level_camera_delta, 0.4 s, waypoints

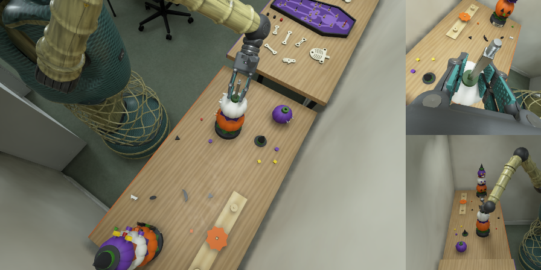R 120 647 432, -25 68 -69, -94 1 35, 31. Base. Camera 947, -1 92 38, 100 1 0

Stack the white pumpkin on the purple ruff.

R499502500500500501490 B500500501
